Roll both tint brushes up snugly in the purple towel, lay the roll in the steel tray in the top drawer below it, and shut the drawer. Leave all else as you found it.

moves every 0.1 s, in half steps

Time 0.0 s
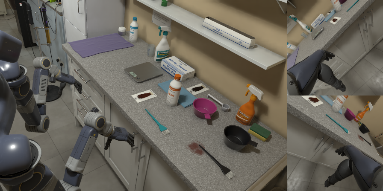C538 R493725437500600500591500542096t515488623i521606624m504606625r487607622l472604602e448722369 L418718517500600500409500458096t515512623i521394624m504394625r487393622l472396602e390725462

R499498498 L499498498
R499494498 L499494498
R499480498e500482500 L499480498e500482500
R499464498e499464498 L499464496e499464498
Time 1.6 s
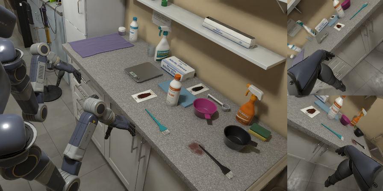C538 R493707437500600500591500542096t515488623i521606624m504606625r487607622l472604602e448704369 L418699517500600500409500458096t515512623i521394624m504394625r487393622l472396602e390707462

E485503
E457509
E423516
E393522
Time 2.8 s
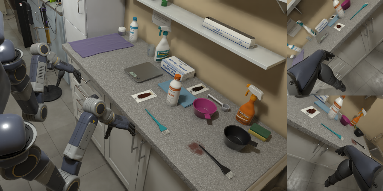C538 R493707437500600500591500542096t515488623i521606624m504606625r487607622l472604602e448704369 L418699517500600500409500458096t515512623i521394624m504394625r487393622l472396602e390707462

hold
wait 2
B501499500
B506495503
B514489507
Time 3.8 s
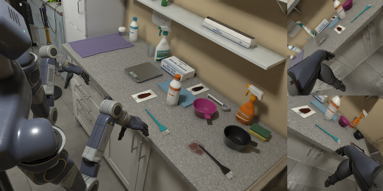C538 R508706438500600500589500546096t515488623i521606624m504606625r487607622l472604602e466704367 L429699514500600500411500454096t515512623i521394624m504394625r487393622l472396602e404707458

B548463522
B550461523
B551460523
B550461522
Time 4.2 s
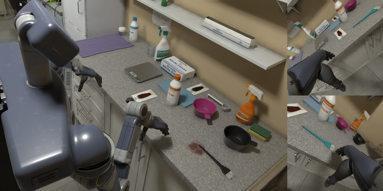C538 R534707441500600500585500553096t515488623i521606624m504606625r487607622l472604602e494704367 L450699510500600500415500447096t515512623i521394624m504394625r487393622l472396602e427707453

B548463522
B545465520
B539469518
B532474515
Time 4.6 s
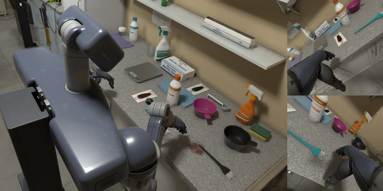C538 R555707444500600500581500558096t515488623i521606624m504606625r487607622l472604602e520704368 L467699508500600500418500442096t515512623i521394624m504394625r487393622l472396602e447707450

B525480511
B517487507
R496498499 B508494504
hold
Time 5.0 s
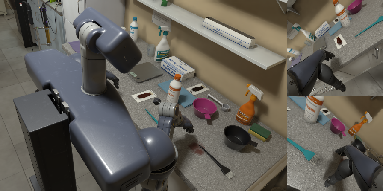C538 R561707445500600500580500560096t515488623i521606624m504606625r487607622l472604602e530704369 L472699508500600500420500441096t515512623i521394624m504394625r487393622l472396602e455707449

hold
hold
hold
hold
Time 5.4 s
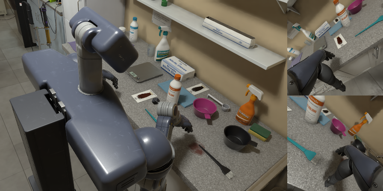C538 R560707446500600500580500560096t515488623i521606624m504606625r487607622l472604602e530704369 L471699508500600500420500441096t515512623i521394624m504394625r487393622l472396602e455707449

hold
hold
hold
hold
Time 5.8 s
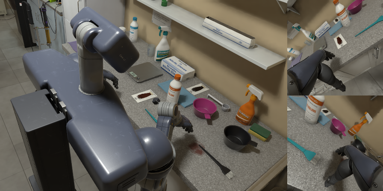C538 R561707446500600500580500560096t515488623i521606624m504606625r487607622l472604602e530704369 L471699508500600500420500441096t515512623i521394624m504394625r487393622l472396602e455707449

Li499500500m500510500r500504501
Li497500500m500534493r500524499l501512505
Li495500500m501555471r501558481l505543504
Li495500500m502550457r502560455l507563481
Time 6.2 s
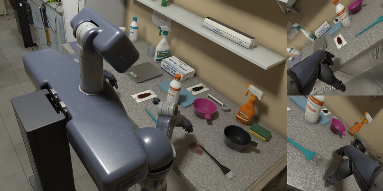C538 R561707446500600500580500560096t515488623i521606624m504606625r487607622l472604602e530704369 L471699508500600500420500441079t515512623i517395624m505440609r487436614l475424609e455707449

Lm502528461r502539451l505551456
Lr502512466l503524457
Lm501503492r501501488
Lm500500494l500499491
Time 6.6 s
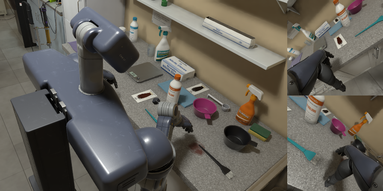C538 R561707446500600500580500560096t515488623i521606624m504606625r487607622l472604602e530704369 L471699508500600500420500441071t515512623i515395624m506457578r490460571l479462564e455707449

Lm500500496r500500498l500499497
Lr500500498l500499497
Lr500500496
Lr500500498
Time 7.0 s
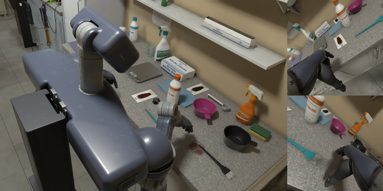C538 R561707446500600500580500560096t515488623i521606624m504606625r487607622l472604602e530704369 L471699508500600500420500441072t515512623i515395624m506457575r490460567l478461560e455707449

Ri498500500m500487500r500495501 Lr500500498
Ri496500500m500461491r500472499l501485506
Ri495500500m501443468r501440477l505454502
Rm502453453r502441452l507436478
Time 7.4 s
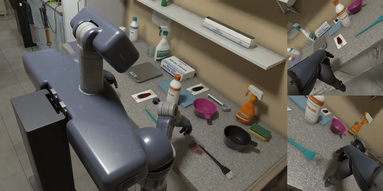C538 R561707446500600500580500560078t515488623i517605624m505557606r485560612l473573609e530704369 L471699508500600500420500441071t515512623i515395624m506457575r490460566l478461559e455707449

Ri498500500m502476459r505465447l506452454
Rr502491467l504480458
Rl501499479
Rr500500497l500502494
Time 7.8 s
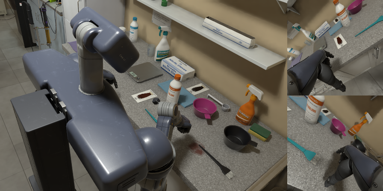C538 R561707446500600500580500560072t515488623i516605624m506544575r490540568l478538563e530704369 L471699508500600500420500441071t515512623i515395624m506457575r490460566l478461559e455707449

Rl500501497
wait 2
R518480486t500505501i499496501l501500499 L539500477500502500500t500495502i500510502
R536462475t500512501i499489501 L578500458t500488501i500517498
R557472460500502500500i500489501 L594500450500502500500t500489501i500516497
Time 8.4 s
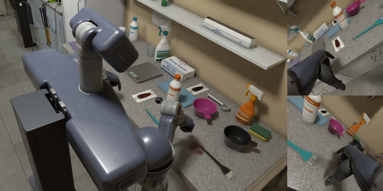C538 R563704444500600500580500560068t515490624i515603625m506543575r490540567l479539560e532703370 L477699506500600500419500441066t515510624i515400625m506457575r490460566l478461559e456707445

R571490451t500511499i500487496 L594500450t500489499i500513489
R577498450500502500500t500511494i500487489 L591502451501502498500t500491495i501512485
R577498450t500513486i501486483 L589502451501504498500t500488488i501511487
R577498447500502500500t500512484i501489486 L587502453t501488484i501505493
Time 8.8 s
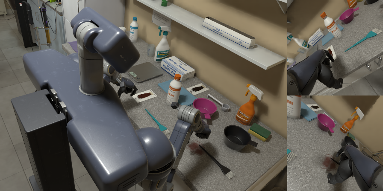C538 R581701433500600500581500558038t515509619i515581615m506543575r490540567l479539560e535703367 L500700494500600500418500443037t516492620i516423609m506457575r490460566l478461559e457709439

R577498447t501509488i501495493 L589502454500502500500t500490487i500502498
R577498450500502500500i500497498 L590502452500504500500t500496498i501504499
R577498450i500497500 L590500452t500492503i502512497m500500498r500499498l501500498
R577498450501502498500t500502499i500498500 L590500452501502498500t500497498i500501500m500500499r500499500l501500500
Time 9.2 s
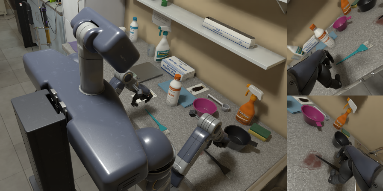C538 R599701422499600500582501557026t516518607i516575608m506543575r490540567l479539560e540702365 L521700484499600500417499444025t516483611i517429607m506457574r490460566l479461559e460708441

R570498452501504498500t500508498i501493498m500500498r500501498l500500498 L590502452501504498500t500500496m500499500
R541498471t500503499i500497499m500500499r500500499l500500499 L589502454m500500501r500500501l500500501
R513498490t500507499i501493498m500500497r500500498l500500498 L582500456500502497500t501500498
Rt500498501i499503501m500500501r500500501l500500501 L547500473
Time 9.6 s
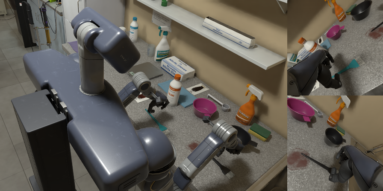C538 R609701415500600500583500556019t516523606i517570606m506543573r490540565l479539559e543701364 L541701474500600500416500446025t516482607i516427607m506456574r490460566l479461559e468706445

R496498499 L513500492t500498500
Rt500496501
L496498499
hold
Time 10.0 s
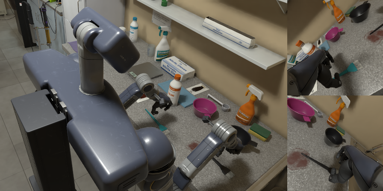C538 R608701415500600500583500556022t516521607i517573607m506543574r490540566l479539560e543701364 L543701473500600500416500446023t516480607i516426607m506456574r490460566l479461559e469706445

R498500499
hold
R497498498
L496498499
hold
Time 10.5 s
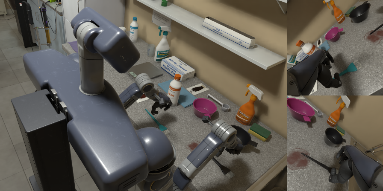C538 R608701415500600500583500556023t516520607i517573607m506543574r490540566l479539560e543701364 L542701473500600500416500446023t516480607i516426607m506456574r490460566l479461559e469706445

hold
hold
R500532497500496500500 L497532498499504502500
R501562496500494500500 L497562498499506502500
R499564494500494500500 L495564496500504500500
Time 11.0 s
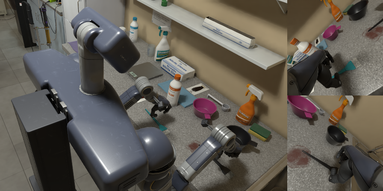C538 R609706415500600500582500558023t516520607i517573607m506543574r490540566l479539560e540703362 L542706472500600499415499448023t516480607i516426607m506457574r490460566l479461559e464707442

R498550496 L497552498
R500540497 L498542499
R501534498 L498534499
R498520499 L498520499
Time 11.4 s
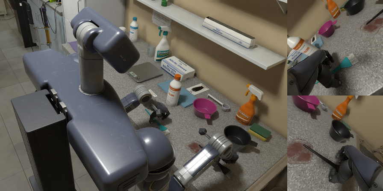C538 R609718414500600500581501559023t516520607i517573607m506543574r490540566l479539560e535705358 L542718472500600500414500449023t516480607i516426607m506457574r490460566l479461559e459709437

R498504499
hold
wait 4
R498496499
hold
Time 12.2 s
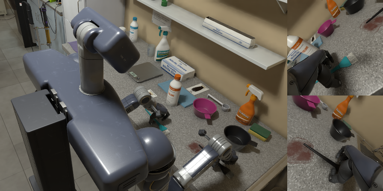C538 R609719414500600500581500559023t516520607i517573607m506543574r490540566l479539560e535706358 L542719472500600500414500449023t516480607i516426607m506457574r490460566l479461559e458709436

hold
hold
R497500500
R497502500 L498502499
R498504499
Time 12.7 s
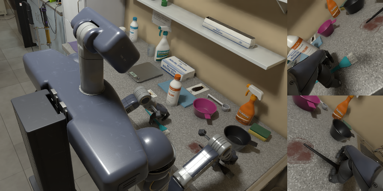C538 R609719415500600500581500559023t516520607i517573607m506543574r490540566l479539560e535706358 L542719472500600500414500449023t516480607i516426607m506457574r490460566l479461559e458709436

R498506499 L498504499
L498504499
R498504499 L498504499
R498504499
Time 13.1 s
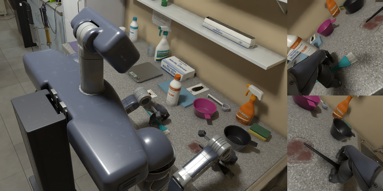C538 R609720415500600500581500559023t516520607i517573607m506543574r490540566l479539560e534706358 L542720472500600500414500449023t516480607i516426607m506457574r490460566l479461559e458709436

R498504499 L497504500
hold
hold
hold
R498500499 L498500499
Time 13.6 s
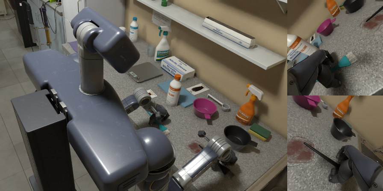C538 R609721415500600500581500559023t516520607i517573607m506543574r490540566l479539560e534706358 L542721472500600500414500449023t516480607i516426607m506457574r490460566l479461559e457709435

R498502499 L498502499
R498502499 L498504499
R498502499
R498504499 L498502499
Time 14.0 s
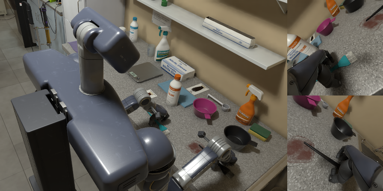C538 R609721415500600500581500559023t516520607i517573607m506543574r490540566l479539560e534706357 L542721472500600500414500449023t516480607i516426607m506457574r490460566l479461559e457709435

L498504499
R498500499 L498504499
R498500499 L498504499
R498502499
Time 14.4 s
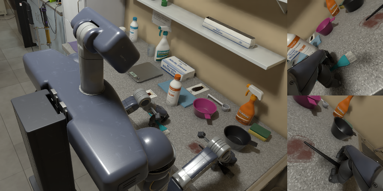C538 R609722415500600500581500559023t516520607i517573607m506543574r490540566l479539560e534706357 L542722472500600500414500449023t516480607i516427607m506457574r490460566l479461559e456709434

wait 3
L498502499
R498502499
R498504499 Li500500501
R498504499 Lt500497499i500503499m500500499r500500498l500500499
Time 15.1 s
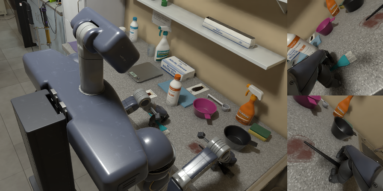C538 R609722415500600500581500559023t516520607i517573607m506543574r490540566l479539560e533706357 L542722472500600500414500449023t516480607i516426607m506457574r490460566l479461559e456709434

R498506499i500501501 L498504499t501494498i501506498m500500497r500500497l500500497
Lt500501500i500500501m500500501r499500500l500500501
Lm500500501r500500501l500500501
Li499496502
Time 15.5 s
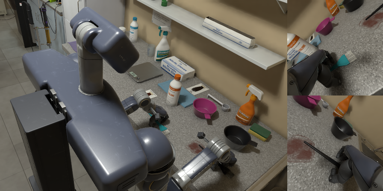C538 R609722415500600500581500559023t516520606i517573607m506543574r490540566l479539560e533706357 L542723472500600500414500449020t516478606i517430606m506457574r490460565l479461559e456709434

Lt500503501i499496502
Li499495502
Lt501502501
Ri499502502 Li499495502
hold
Rt501505500i500496501 Lt500496500i500504501
hold
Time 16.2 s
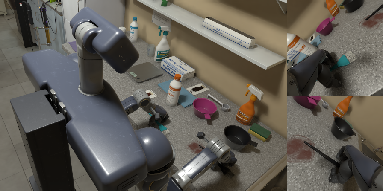C538 R609722415500600500581499559022t516521607i517572607m506543574r490540566l479539560e533706357 L542722472500600500414500449023t517480607i517427607m506457574r490460566l479461559e456709434

Ri501495500 L498502499t500495500
Rt500503500i500495500 Lt501496500i501505501
L497502498i501505501
Ri500496501
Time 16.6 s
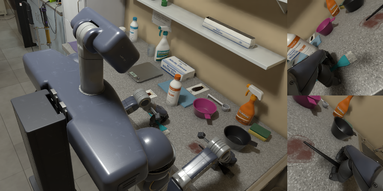C538 R609723415500600500581500559014t517526606i517567607m506543574r490540566l479539560e533706357 L542722472500600500414500449015t517474607i517432608m506457574r490460566l479461559e456709434

R497504498t500502500i500496501 Lt500498500i500500499
Ri500496501 Lt500497500
Rt501503500i501496500 Li500499500
Rt501504500i501496500 Lt500497500
